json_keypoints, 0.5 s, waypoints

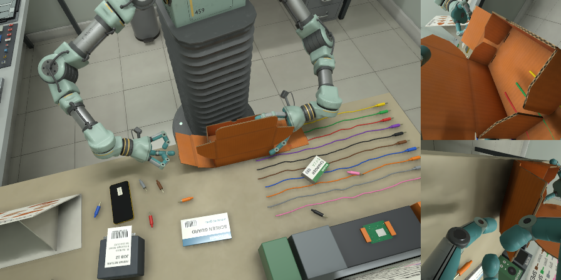R 435 -314 60, 18 79 -58, 42 47 77, 10, tips 0 0 147, 17 10 109, -17 10 109. L 495 21 87, -16 -95 -27, -83 28 -48, 142, tips 0 93 139, 71 -41 145, -77 -45 141. Base. Camera 926 -297 944, -47 13 -87, 38 92 -7
{"right": {"points": [413.0, -409.0, 129.9, 428.2, -321.2, 48.1, 440.9, -306.9, 71.4], "thumb": [0.0, -0.2, 146.6], "index": [17.1, 9.6, 108.7], "middle": [-16.8, 9.6, 108.6]}, "left": {"points": [514.1, 135.3, 119.3, 427.4, 44.0, 47.7, 562.2, -1.2, 125.5], "thumb": [0.0, 92.8, 139.1], "index": [70.8, -40.7, 144.9], "middle": [-77.0, -45.0, 141.2]}, "base": [0.0, 0.0, 0.000]}

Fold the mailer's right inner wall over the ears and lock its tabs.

{"right": {"points": [416.8, -390.6, 135.1, 431.2, -296.4, 60.7, 444.1, -284.1, 84.8], "thumb": [0.0, 0.0, 146.4], "index": [16.7, 10.1, 108.6], "middle": [-16.8, 9.5, 108.7]}, "left": {"points": [514.4, 135.0, 119.4, 427.8, 43.6, 48.0, 562.6, -1.4, 126.0], "thumb": [0.0, 90.4, 141.2], "index": [73.7, -42.3, 144.8], "middle": [-76.9, -43.2, 142.3]}, "base": [0.0, 0.1, 0.000]}
